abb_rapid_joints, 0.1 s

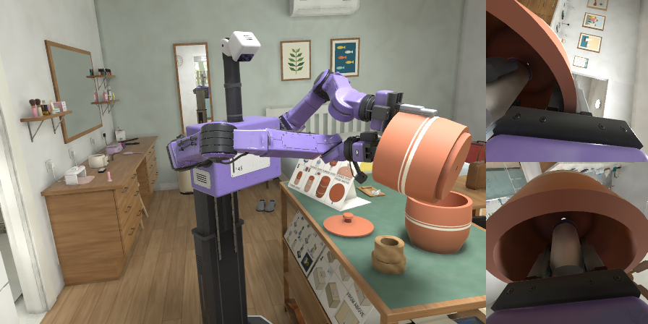R joints 109 16 73 92 -16 81 -98, 683 26 407, 99 9 9, -9 100 0, 51. L joints 135 6 54 77 -111 -63 25, 724 24 489, 99 7 -13, 13 1 99, 14. Torso joints 822. Base. Camera 1015 -785 601, -74 63 -25, 66 75 -6
T_ROB_R: MoveAbsJ [108.6,15.6,73.2,92.1,-15.7,81.2,-98.3], vmax, fine, tool0;
T_ROB_R: g_MoveTo 50.6;
T_ROB_L: MoveAbsJ [134.7,6.3,54.0,77.0,-110.7,-63.3,25.3], vmax, fine, tool0;
T_ROB_L: g_MoveTo 14.4;
Set_torso [821.8];
Set_base [0.0,0.0,0.0];

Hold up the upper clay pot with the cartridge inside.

T_ROB_R: MoveAbsJ [108.9,15.8,73.1,92.8,-16.0,81.9,-98.4], vmax, fine, tool0;
T_ROB_R: g_MoveTo 40.8;
T_ROB_L: MoveAbsJ [135.6,6.7,54.1,78.2,-111.2,-64.1,26.2], vmax, fine, tool0;
T_ROB_L: g_MoveTo 0.0;
